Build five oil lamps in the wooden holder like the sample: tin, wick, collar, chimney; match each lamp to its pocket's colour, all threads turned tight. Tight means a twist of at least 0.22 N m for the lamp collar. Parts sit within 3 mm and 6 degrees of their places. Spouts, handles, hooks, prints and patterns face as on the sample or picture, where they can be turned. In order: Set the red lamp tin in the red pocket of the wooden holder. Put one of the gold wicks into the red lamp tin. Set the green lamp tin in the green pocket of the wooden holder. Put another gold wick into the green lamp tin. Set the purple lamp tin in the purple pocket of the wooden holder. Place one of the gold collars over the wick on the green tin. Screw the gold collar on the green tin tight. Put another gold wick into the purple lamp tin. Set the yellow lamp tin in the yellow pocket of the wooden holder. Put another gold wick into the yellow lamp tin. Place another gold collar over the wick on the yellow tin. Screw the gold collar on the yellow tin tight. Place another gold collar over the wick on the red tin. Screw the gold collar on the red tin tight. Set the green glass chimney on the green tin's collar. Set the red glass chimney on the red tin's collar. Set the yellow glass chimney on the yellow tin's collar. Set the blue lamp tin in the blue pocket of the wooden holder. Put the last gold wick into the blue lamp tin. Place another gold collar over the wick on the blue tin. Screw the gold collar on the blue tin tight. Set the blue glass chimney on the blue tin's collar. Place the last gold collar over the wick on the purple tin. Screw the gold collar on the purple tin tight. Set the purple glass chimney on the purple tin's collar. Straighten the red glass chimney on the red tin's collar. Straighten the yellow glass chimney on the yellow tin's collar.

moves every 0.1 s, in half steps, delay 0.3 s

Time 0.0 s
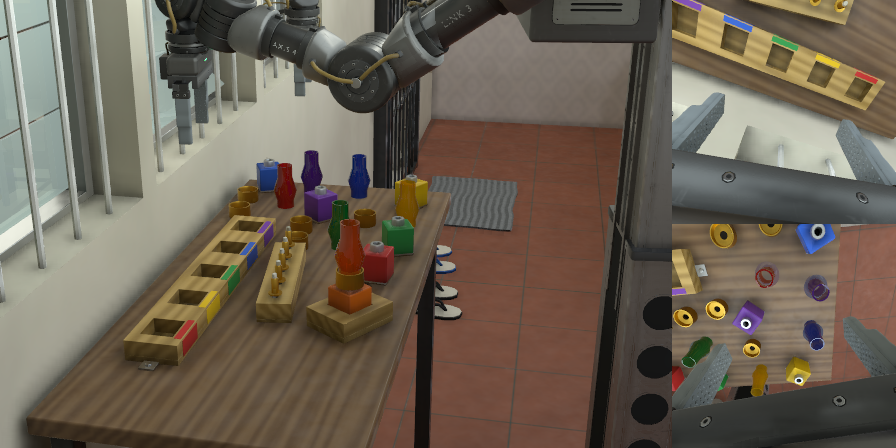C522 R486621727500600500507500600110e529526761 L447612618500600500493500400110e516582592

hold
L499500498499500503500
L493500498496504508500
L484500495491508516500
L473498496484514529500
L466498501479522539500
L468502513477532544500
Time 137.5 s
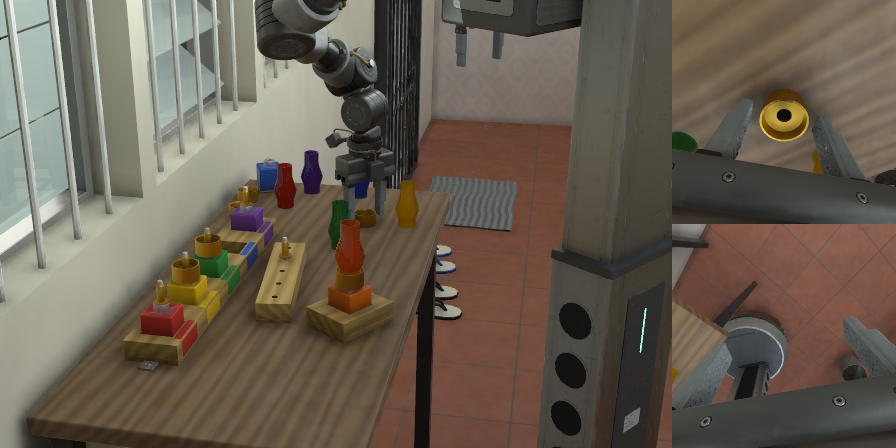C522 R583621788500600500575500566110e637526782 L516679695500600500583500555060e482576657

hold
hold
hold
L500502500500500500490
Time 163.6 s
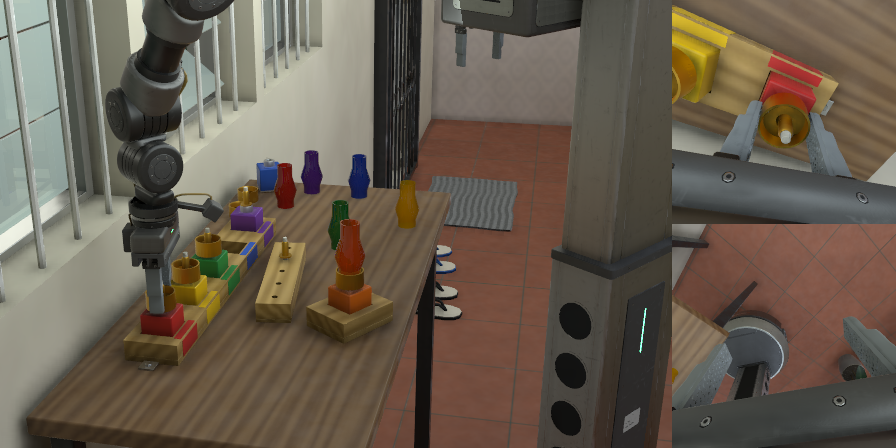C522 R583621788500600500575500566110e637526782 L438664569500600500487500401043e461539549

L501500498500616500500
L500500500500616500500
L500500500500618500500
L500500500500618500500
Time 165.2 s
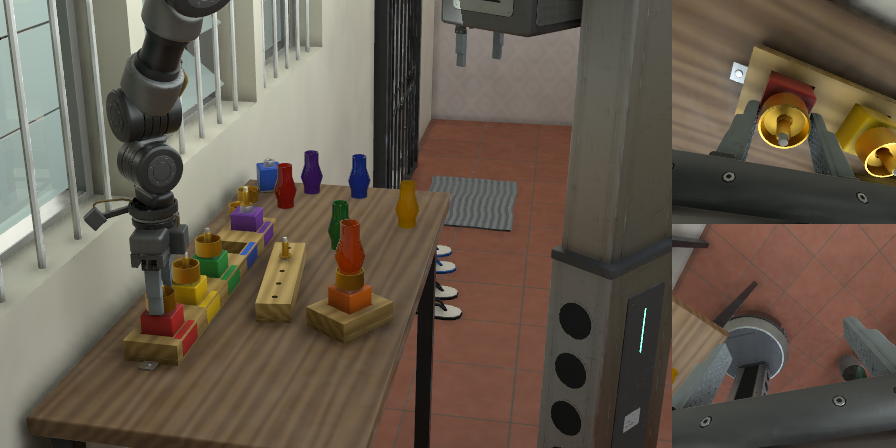C522 R583621788500600500575500566110e637526782 L438664569500600500503500600054e460539550

L500498500500386500500e496498504
L500500500500388500500
L499500502500388500500
L503500499500388500500
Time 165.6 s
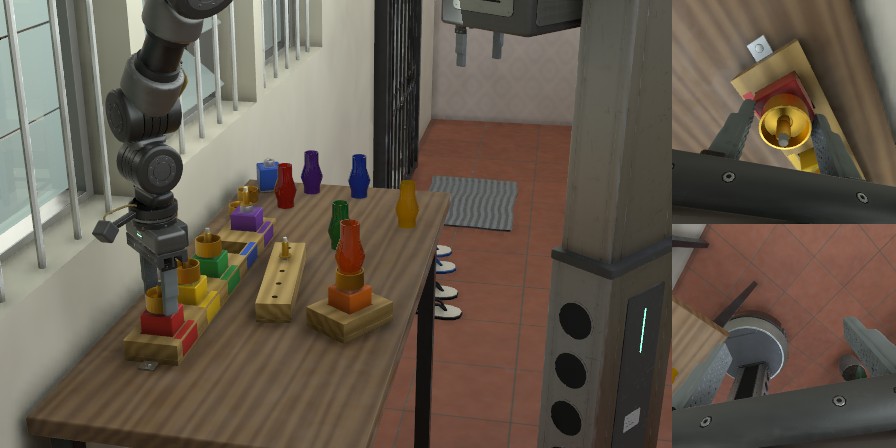C522 R583621788500600500575500566110e637526782 L438664569500600500435500576055e460539549

L500500500500386500500
L500500500500386500500
L500500500500388500500
L500500500500388500500
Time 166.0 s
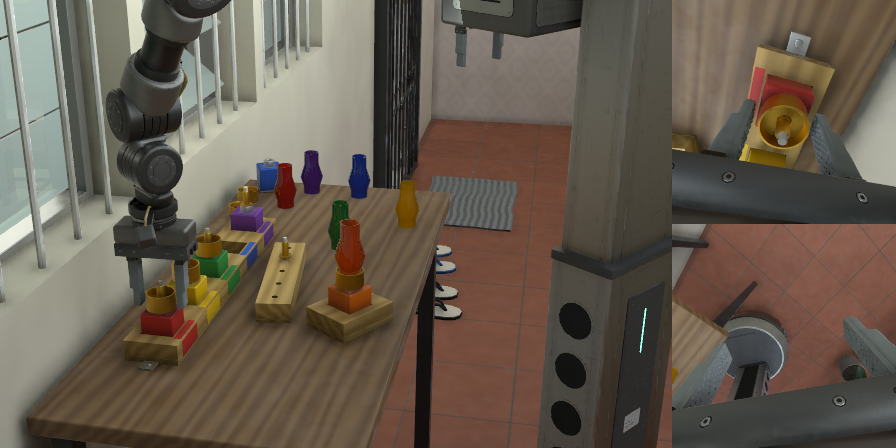C522 R583621788500600500575500566110e637526782 L438664569500600500400500507055e460539550

L500500500501388498482
L500500500500386500500
L502500501500400500480
L502500501500476500500
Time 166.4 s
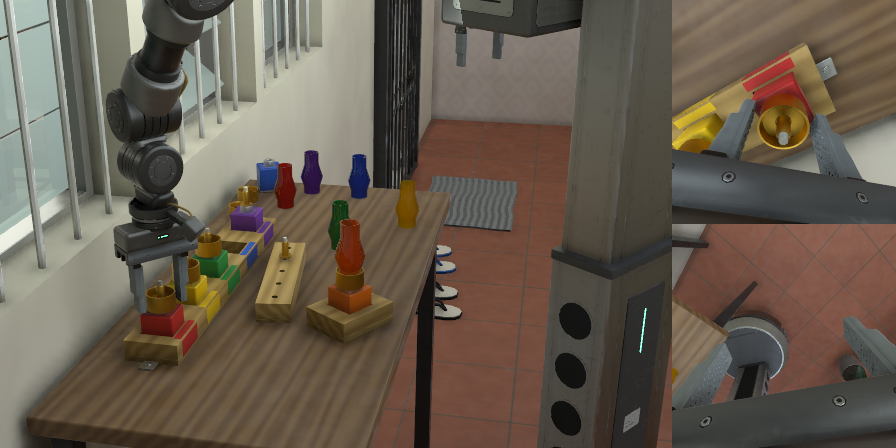C522 R583621788500600500575500566110e637526782 L438664569500600500426500433055e460539549

L500498500500558500500
L500500500500604500500
L501500498500614500500
L501500498500616500500e495496506
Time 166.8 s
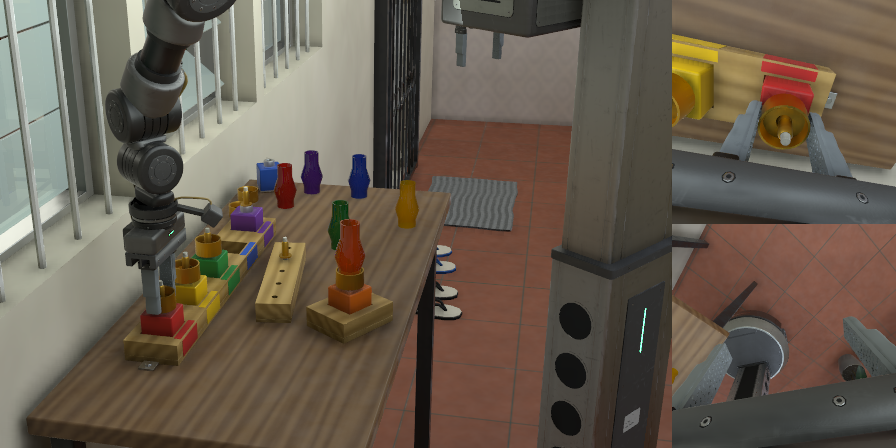C522 R583621788500600500575500566110e637526782 L438664569500600500473500404044e461540549

L501498498500616500500
L501500498500616500500
L501500498500614500500
L503500499498614499500
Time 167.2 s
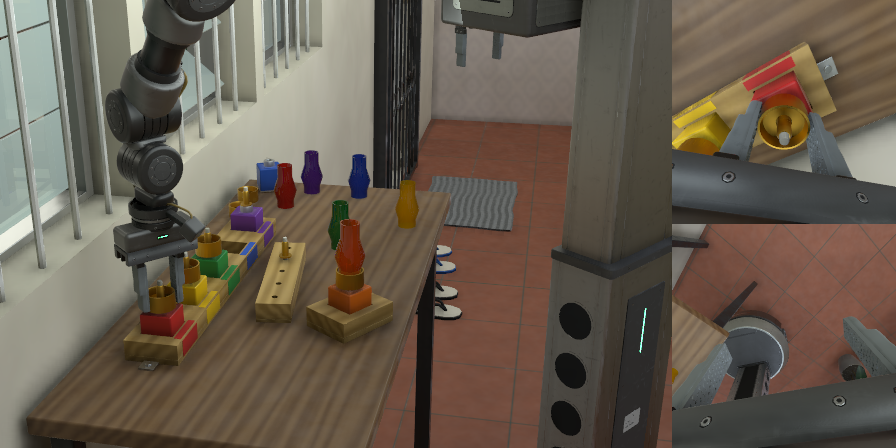C522 R583621788500600500575500566110e637526782 L438664569500600500414500449044e460539549

L503500499498616499500
L502500501500618500500
L503500499500620500500
L503500499500618500500
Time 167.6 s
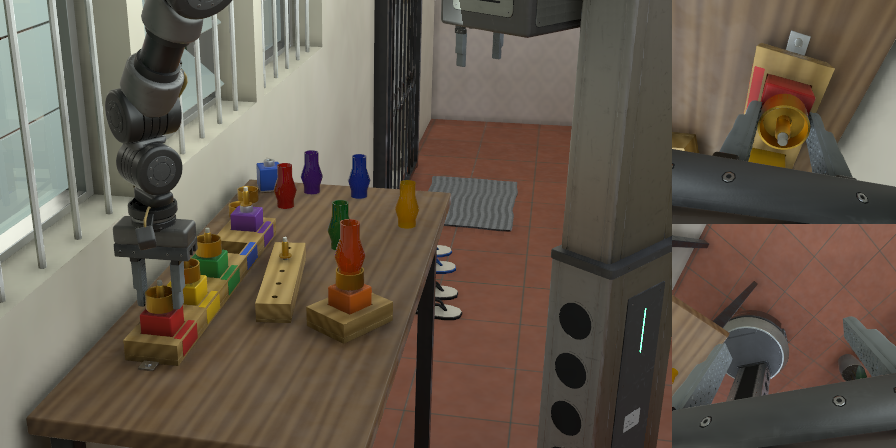C522 R583621788500600500575500566110e637527782 L438664569500600500403500526044e460539550

L503500499500616500500
L504500497500598500500
L502500496500580500500e494496508
L501500498500560500500
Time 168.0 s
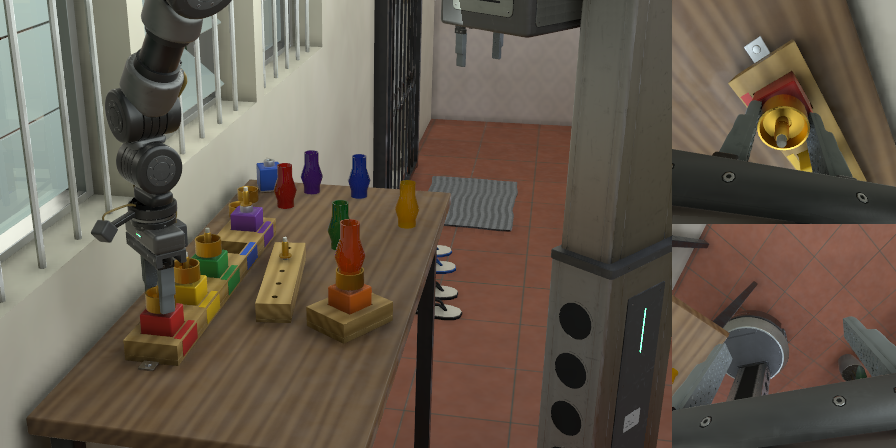C522 R583621788500600500575500566110e637526782 L438664569500600500453500588044e460539550

L501500498500540500500
L501500498500520500500
hold
hold
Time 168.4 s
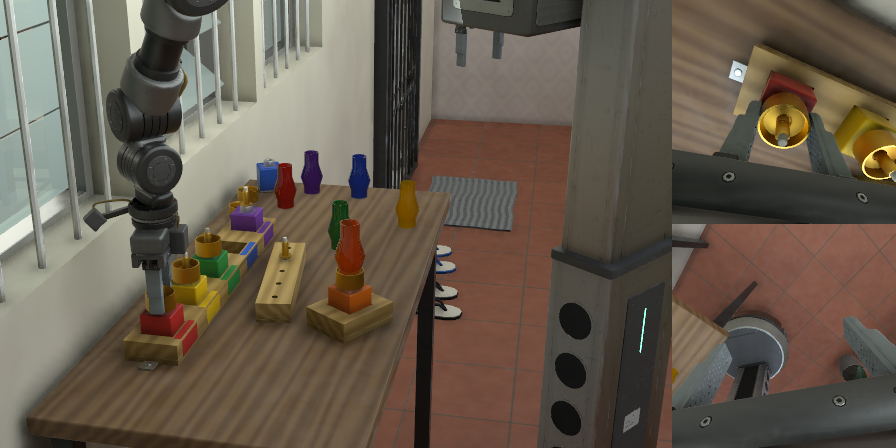C522 R583621788500600500575500566110e637526782 L438664569500600500508500600043e459538551

L499500497500504500512
hold
hold
hold
L500496500
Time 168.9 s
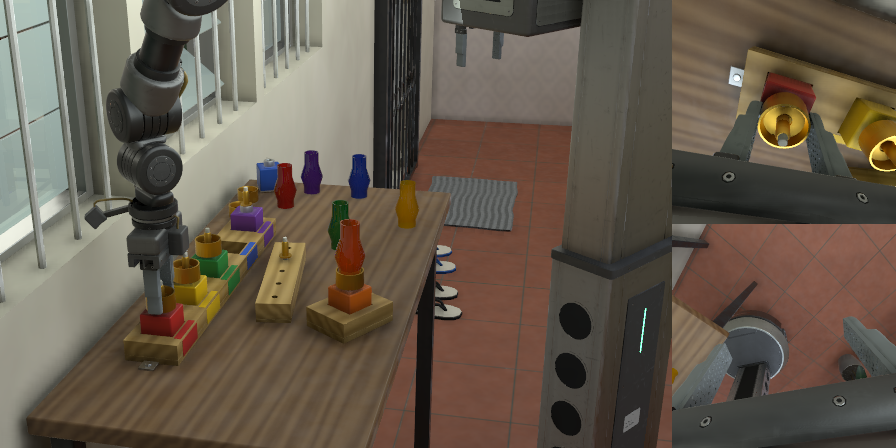C522 R583621788500600500575500566110e637526782 L438664569500600501515499599043e459538551

L501480503500498500500
L501460503500496500500
L502432505500496500500
L507410508500494500500
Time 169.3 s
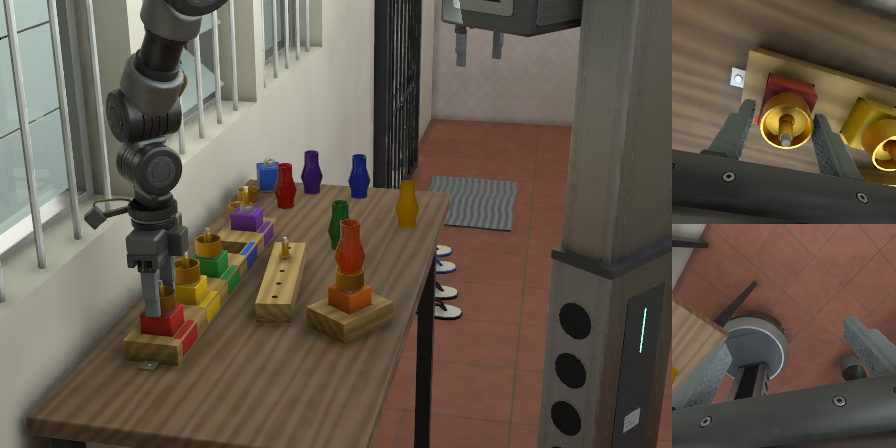C522 R583621788500600500575500566110e637526782 L438664569500600500517500599055e459538551

L517402524500492500500
L530408542500490500493
L544428564500490500500
L554448580500490500500
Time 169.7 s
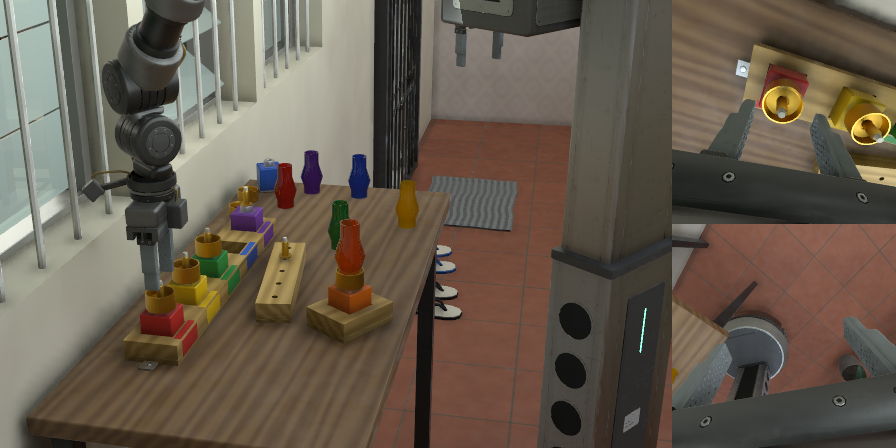C522 R583621788500600500575500566110e637526782 L439651570500600500514500599055e464531543

L560470590501490498500
L563482594499490497500
L564494592499490497500
L565500593500490500500
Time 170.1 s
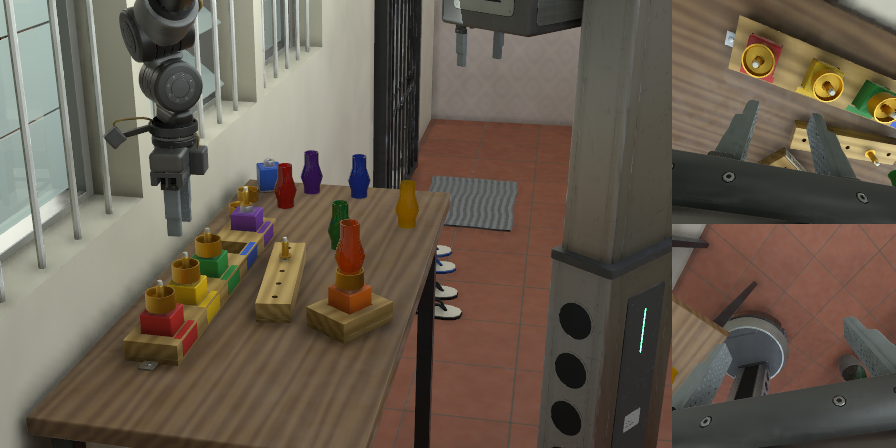C522 R583621788500600500575500566110e637526782 L447636581499600501507500600048e467527539

L564506590500490500500
L564508592500490500500e451534594
L564510592501490498500
L563514594500490500500
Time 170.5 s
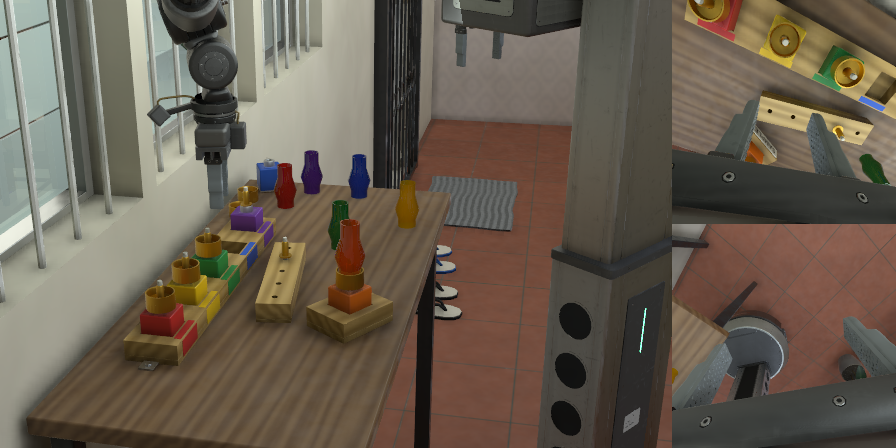C522 R583621788500600500575500566110e637526782 L460634600500600500500500600048e460532549

L562518591500490500500
L564518592500490500500
L563520589501490498500
L564522590500490500500e495540640
